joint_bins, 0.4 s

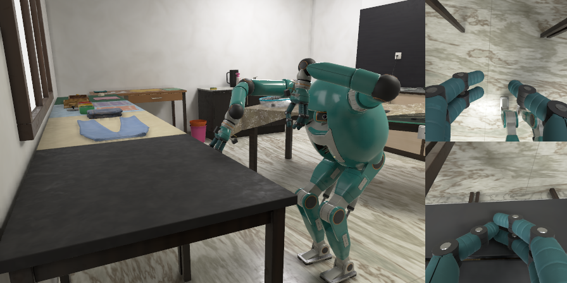R joints 125 34 -101 69 71 -56 -16, 729 -24 783, 57 -1 -82, 0 100 -1, 0, tips 0 -5 143, 12 5 146, -12 4 145. L joints 111 84 -51 126 -83 98 -20, 464 225 943, 26 1 -97, 1 -100 -1, 30, tips 0 24 145, 12 -23 147, -12 -23 147. Torso joints 335. Base. Camera 1272 1263 1188, -39 -89 -24, -92 40 -2

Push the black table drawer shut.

136 140 132 156 135 113 135 42 128 115 129 128 140 128 128 140 129 128 129 128 129 128 128 129 61 128 128 128 128 128 128 128 128 128 128 128 128 128
